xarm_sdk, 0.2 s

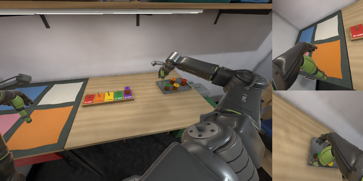R 438 -584 934, 0 -1 -100, 76 -65 0, 62, tips 15 8 124, 24 85 125, 6 86 125, -10 40 66, -21 39 59. L 573 139 1009, 0 0 -100, -100 0 0, 96, tips 15 12 123, 21 -106 124, 4 -106 125, -13 -107 122, -28 -104 102. Base. Head -39 40. Camera 88 -56 1336, 59 -48 -65, -63 -78 0
right.set_servo_cartesian([437.9, -583.8, 934.5, 179.8, 0.3, 49.3])
right.set_gripper_position(550)
right.move_thumb(14.8, 8.2, 124.5)
right.move_index(23.9, 85.0, 125.3)
right.move_middle(6.4, 85.6, 125.2)
right.move_ring(-9.7, 39.9, 65.9)
right.move_little(-21.0, 39.3, 59.4)
left.set_servo_cartesian([573.1, 138.9, 1008.8, 179.9, 0.1, -90.0])
left.set_gripper_position(850)
left.move_thumb(15.0, 12.0, 123.1)
left.move_index(21.1, -105.6, 124.2)
left.move_middle(4.0, -106.2, 125.3)
left.move_ring(-12.6, -106.9, 121.5)
left.move_little(-28.2, -104.4, 102.2)
base.move(0.0, 0.0, 0.0)
head.move(-39.0, 40.1)

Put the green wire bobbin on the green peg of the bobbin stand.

right.set_servo_cartesian([421.7, -613.1, 929.0, 179.6, 0.3, 46.9])
right.move_thumb(14.9, 8.3, 124.5)
right.move_index(23.9, 85.1, 125.2)
right.move_ring(-9.7, 39.8, 65.9)
right.move_little(-20.8, 39.3, 59.4)
left.set_servo_cartesian([573.0, 138.7, 1008.9, 179.9, 0.1, -90.0])
base.move(0.0, -0.1, 0.0)
